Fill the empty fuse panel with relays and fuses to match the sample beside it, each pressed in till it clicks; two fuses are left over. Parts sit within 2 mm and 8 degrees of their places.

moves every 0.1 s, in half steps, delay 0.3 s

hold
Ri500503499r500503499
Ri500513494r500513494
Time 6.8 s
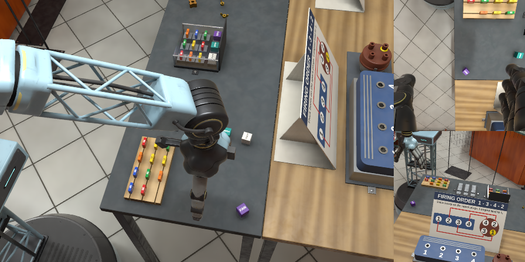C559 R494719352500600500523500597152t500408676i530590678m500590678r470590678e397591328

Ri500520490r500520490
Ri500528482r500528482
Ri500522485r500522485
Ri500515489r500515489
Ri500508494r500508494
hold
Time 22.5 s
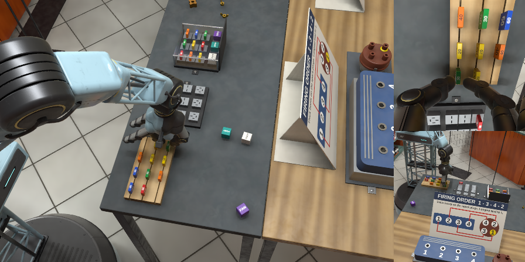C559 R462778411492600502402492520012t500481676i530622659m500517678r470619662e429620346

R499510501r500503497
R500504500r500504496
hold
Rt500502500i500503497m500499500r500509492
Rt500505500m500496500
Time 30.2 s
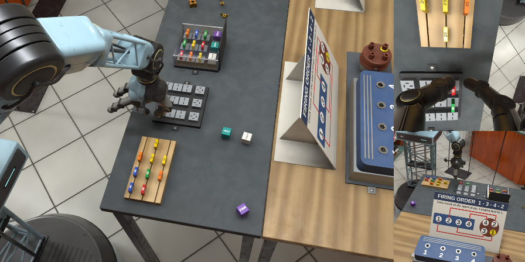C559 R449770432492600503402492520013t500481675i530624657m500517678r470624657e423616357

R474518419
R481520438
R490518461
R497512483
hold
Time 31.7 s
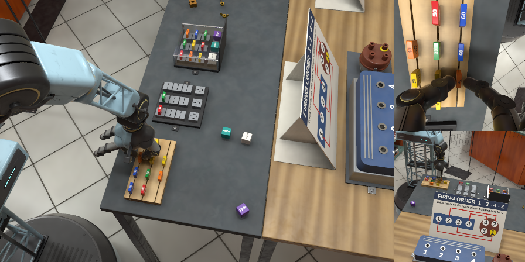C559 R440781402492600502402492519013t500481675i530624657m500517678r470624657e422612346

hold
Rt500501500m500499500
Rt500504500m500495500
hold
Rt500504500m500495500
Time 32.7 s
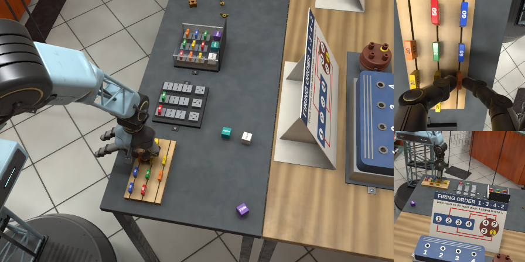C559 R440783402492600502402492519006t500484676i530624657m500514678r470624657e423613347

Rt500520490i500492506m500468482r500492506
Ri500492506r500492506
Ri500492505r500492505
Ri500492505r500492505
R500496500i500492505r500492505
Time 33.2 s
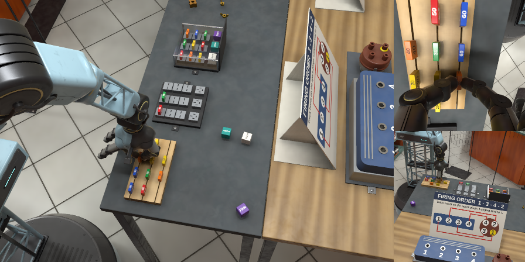C559 R440783402492600502402492519002t500486675i530614665m500512677r470614665e423613347

R500484500i500492505r500492505
R500466503i500492505r500492505
R504448520i500492504r500494503
R511438541
R521448571e489492517
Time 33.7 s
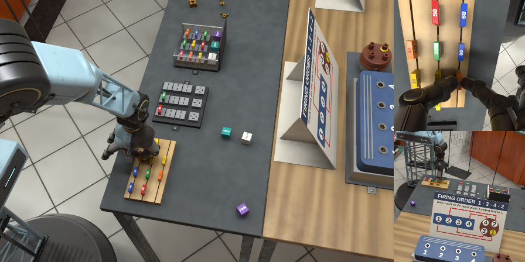C559 R440780402492600502402492519002t500486675i530603673m500512677r470602673e422612347

R528464594i500498501r500498500e506512538
R528484605500500503500e519528550
R530492606r500497501
R530498606
R528498608
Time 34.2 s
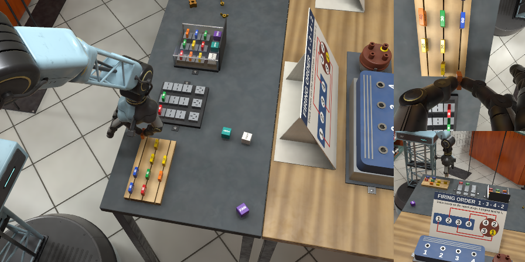C559 R444768418492600502402492518002t500486675i530596676m500512677r470596676e419609348

R528500608
R530502606503500500500
R530504606
R530508604501502501500
R526516598
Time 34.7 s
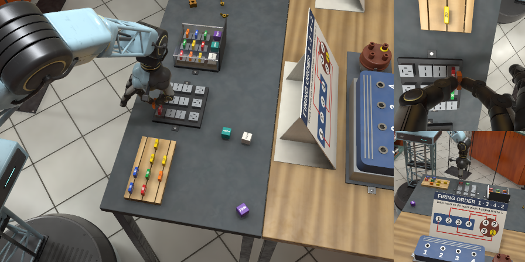C559 R452768446491600501402491518002t500486675i530595676m500512677r470594676e424620364

R523526584
R515532555
R507532525
R503520506
hold
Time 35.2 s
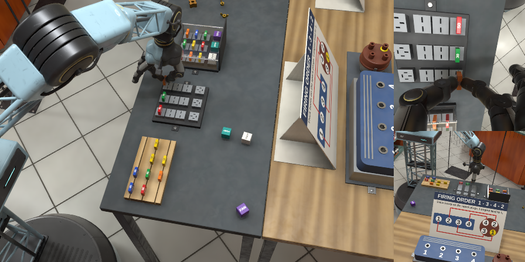C559 R459772471489599502403489519002t500486675i530595676m500512677r470594676e429636380

hold
hold
hold
hold
R500504500
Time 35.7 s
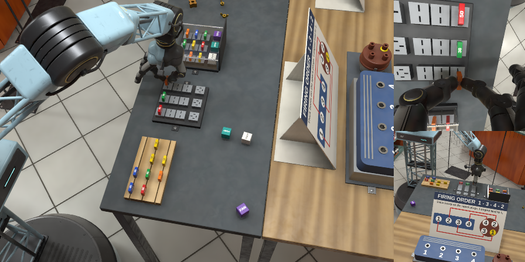C559 R459775473490599502402489519002t500486675i530595676m500512677r470594676e430640383

R500508500501500499500
R500510500
R499510499
R499510499
R500512500
R501512499
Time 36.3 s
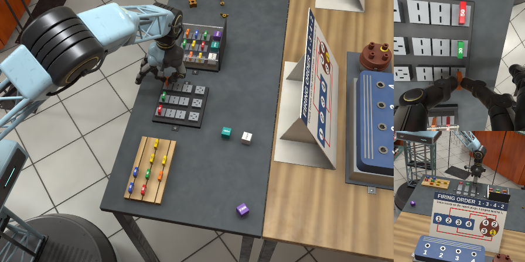C559 R459777473490600503402490519002t500486675i530595676m500512677r470594676e430641383

R500514497
R500518497
R499518499
R499520499
R500522497
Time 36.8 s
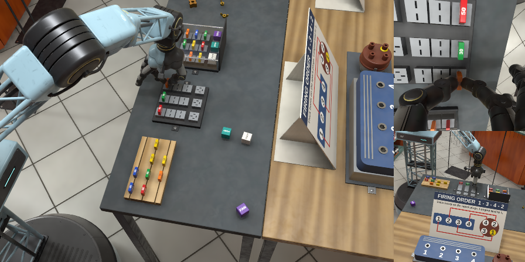C559 R459779473491600503402490519002t500486674i530595676m500512677r470594676e431642384

R500520497
hold
hold
R500508500
R500502500t500514494m500475488
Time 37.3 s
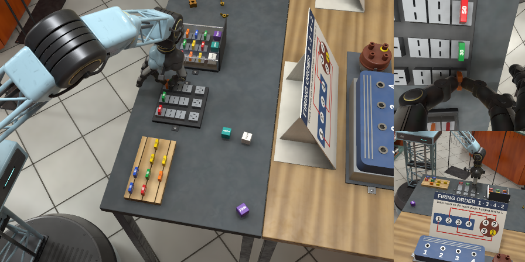C559 R459781473491600503402490519002t500487674i530595676m500512677r470594676e431643384

R500500500t500505498m500491497
R501496499t500500499m500499500
R500482494t500500499m500501500
R498470485t500500499
R494466454t500499500m500500499
R490472423t500498501i500508496m500502500r500509496
R488482401t500497501i500517491m500503500r500517491
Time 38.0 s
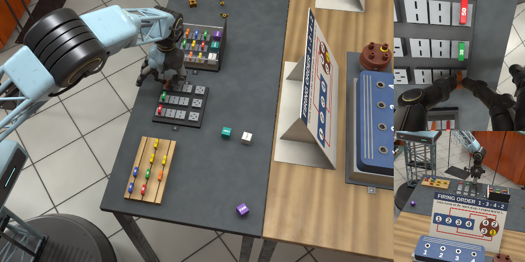C559 R460778472490600503402490519006t500485674i530595676m500514678r470594676e431642384

R486488392t500497501i500523486r500517491
R486496386497500500500t500497501i500519487m500502500r500516490
R486498386r500515489
R484500387499502499500t500498501i500508493r500512491
R487504387r500508493
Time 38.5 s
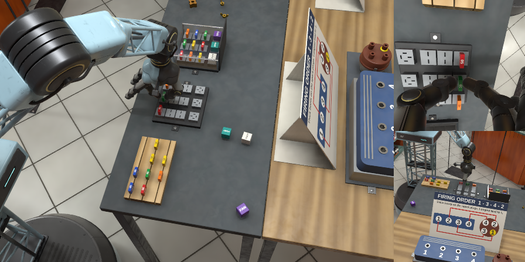C559 R457773450491600503402491519010t500483675i530613666m500516677r470610668e429629370

R487508393i500504497
R488512404497500500500r500502498
R492516430i500501499r500504496
R494518456
R496514480
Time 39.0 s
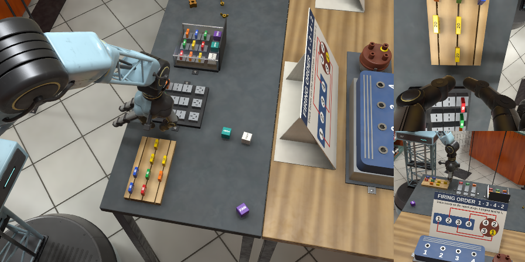C559 R454774424493600503402492520012t500481676i530624658m500517678r470622660e426618353

R500506494r500503497
hold
hold
R500506500500498500500r500503497
R500514500
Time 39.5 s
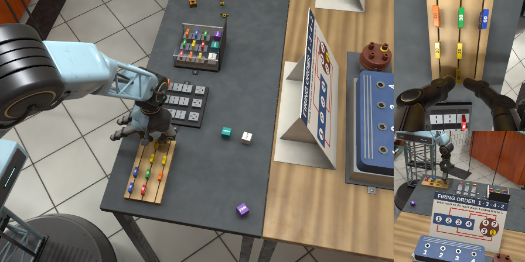C559 R452777413493600502402492520012t500481676i530624657m500517678r470621660e426617348

R500520500500498500500
R500522500500498500500r500503497
R500516500
R500510500r500503497
R500504500r500503497
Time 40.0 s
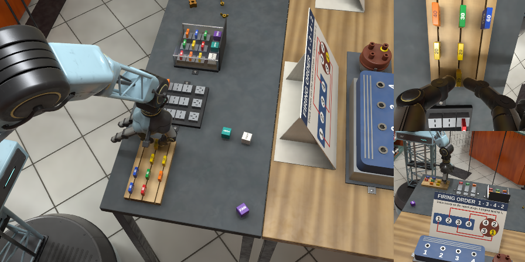C559 R452781413492600501402492519012t500481676i530624657m500517678r470620661e427618349

Rr500506494
Rt500502500m500499500
Rt500505500m500496500
hold
Rt500505500m500496500
Rt500501500m500499500
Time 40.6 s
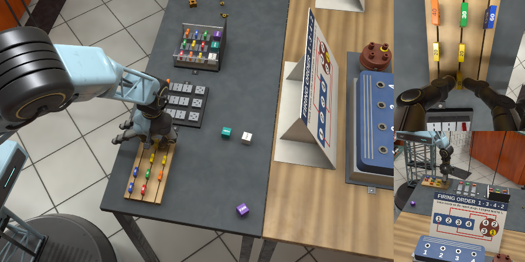C559 R452782413492600502402492518012t500482676i530624657m500516678r470619662e428620350

Rt500508497i500497503m500488495r500504497
Rt500515493i500493506m500475488r500501500
Rt500521489i500493506m500467482r500496503
Ri500492506m500469483r500492507
Rt500521489i500492506m500468483r500491506
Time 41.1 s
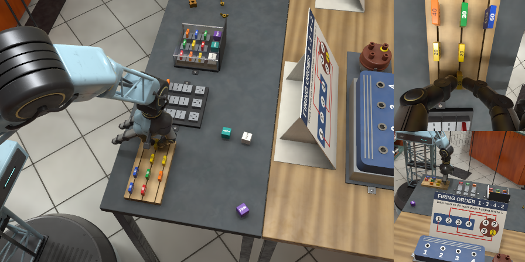C559 R452782413492600502402492518005t500485676i530624658m500513678r470620661e428620350

Ri500492506r500494504
Rt500521490i500492505r500494504
Ri500492505r500492505
R499498499i500492505
R499486499i500492505
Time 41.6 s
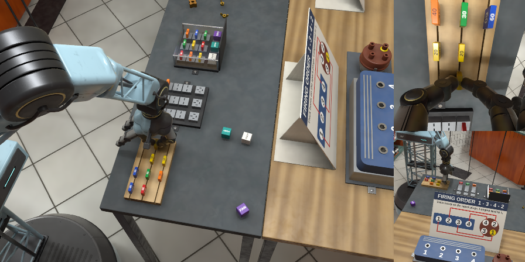C559 R452782413492600502402492518002t500487675i530612667m500512677r470610668e428620350

R500470503i500492504r500497502
R505448515
R510438534
R519446562i500496502e489492517
R526464584500500503500r500501499e501514537
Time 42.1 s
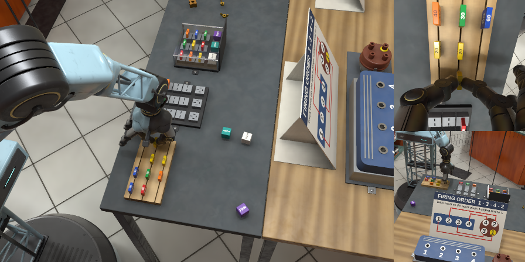C559 R452778414492600502402492519002t500487675i530599674m500512677r470602673e427618349

R529480598
R529492601
R529500601501500501500r500498501
R531508599
R529518589
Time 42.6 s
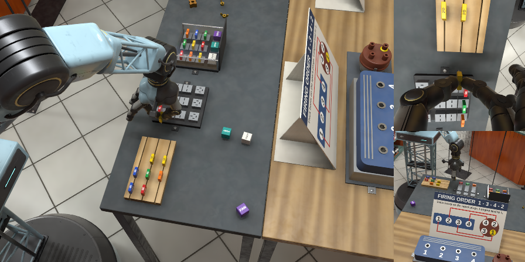C559 R458768433491600502402491518002t500487675i530595677m500512677r470602673e425618355

R523526576501502499500
R513532548
R505532521
R502520504
hold
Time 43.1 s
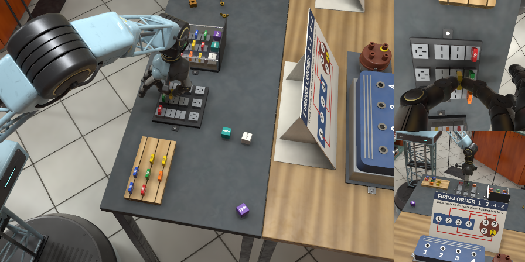C559 R465772456490599502402490519002t500487675i530594677m500512677r470600674e431632370

hold
hold
R500502500
R500506500501498499500
R500508500
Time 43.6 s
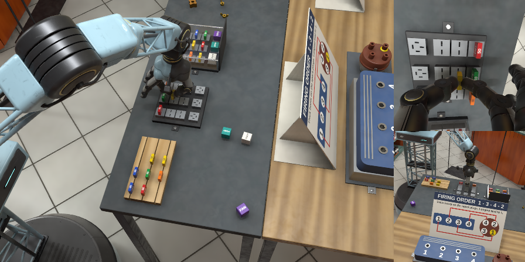C559 R465775457491600502402490519002t500487675i530594677m500512677r470600674e432636373

R499510499
R499512499499500499500
R499512499
R500510500
R501514499
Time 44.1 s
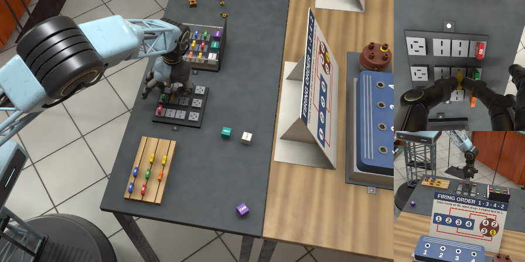C559 R465777457491600503402491518002t500487675i530594677m500512677r470600674e432636373

R501516499
R500516500
R499520499
R499522499
R500520500
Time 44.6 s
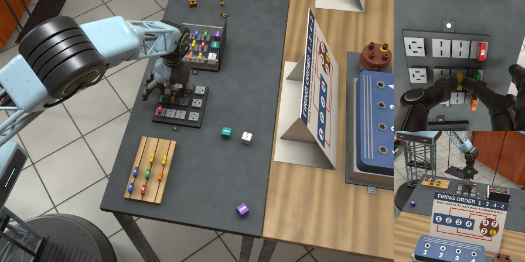C559 R465779457492600502402492518002t500487675i530594677m500512677r470600674e433638374

hold
hold
R500508500
R500502500t500515493m500475488r500499500
R500500500t500505498m500491497
R501496499t500500499m500499500r500501500
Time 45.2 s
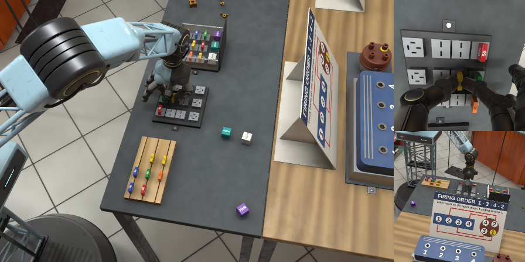C559 R465781457492600502402492518002t500487675i530594677m500512677r470600674e433639374

R500482494t500499500m500501500r500501500
R499470483
R495466452m500500499
R490474420t500497500i500509496m500502500r500507496
R488484399t500496500i500517491r500513492
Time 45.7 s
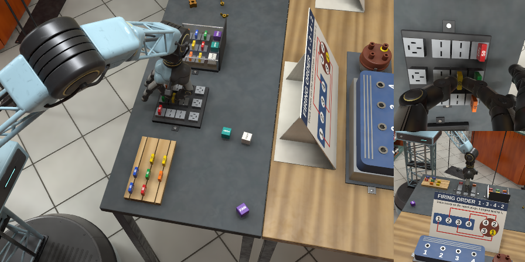C559 R465779457492600502402491518006t500485675i530594677m500514678r470601674e433638374

R486490389i500518489m500503501r500518488
R486496386t500497501i500515490r500515489
R486498386499502501500i500513491r500512490
R486500386i500512491r500505495
R486500386r500505496
